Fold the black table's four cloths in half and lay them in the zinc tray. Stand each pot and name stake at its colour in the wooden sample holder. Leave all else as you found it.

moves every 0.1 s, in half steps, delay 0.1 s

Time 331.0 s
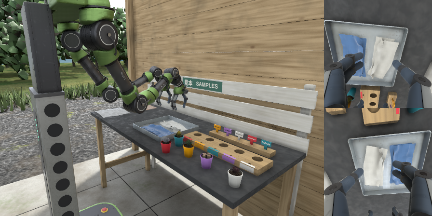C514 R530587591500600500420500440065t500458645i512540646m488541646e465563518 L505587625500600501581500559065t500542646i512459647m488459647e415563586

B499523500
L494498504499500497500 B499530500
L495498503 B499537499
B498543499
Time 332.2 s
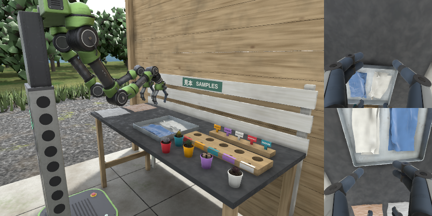C514 R495587635500600500419500441065t500458645i512540646m488541646e430563562 L470587669500600500581499559065t500542646i512459647m488459647e380563631

B497573499
B497573499
B498572499
B498571499
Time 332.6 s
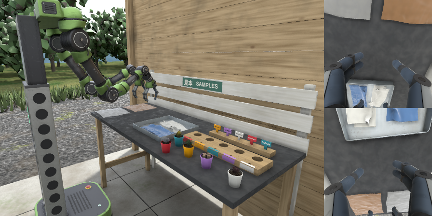C514 R476587659500600500419500441065t500458645i512540646m488541646e411563586 L451587694500600500581499559065t500542646i512459647m488459647e361563655

B498570499
B497568499
B497564499
B498560499
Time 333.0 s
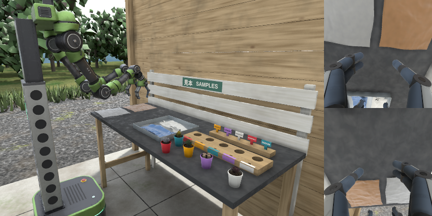C514 R458587682500600500419500441065t500458645i512540646m488541646e393563610 L433587717500600500581499558065t500542646i512459647m488459647e343563679

B498556500
B498552500
B498547499
B499541499
